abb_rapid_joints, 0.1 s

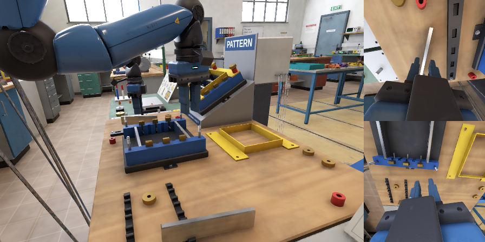R joints 17 -11 119 1 -108 -87, 351 -293 167, 1 1 -100, 95 -33 1, 22. L joints -16 12 75 0 -87 -40, 491 95 66, 0 -1 -100, -83 -56 0, 27. Torso joints 845. Base. Camera -64 -588 313, 74 58 -34, 60 -80 -4
T_ROB_R: MoveAbsJ [16.8,-11.0,119.2,0.9,-107.9,-87.4], vmax, fine, tool0;
T_ROB_R: g_MoveTo 22.2;
T_ROB_L: MoveAbsJ [-16.2,12.2,74.9,0.4,-86.9,-39.5], vmax, fine, tool0;
T_ROB_L: g_MoveTo 26.5;
Set_torso [845.0];
Set_base [0.0,0.0,0.0];

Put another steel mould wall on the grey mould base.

T_ROB_R: MoveAbsJ [28.9,-10.0,119.0,0.2,-108.9,-81.3], vmax, fine, tool0;
T_ROB_L: g_MoveTo 26.9;
Set_base [0.2,-0.2,0.0];
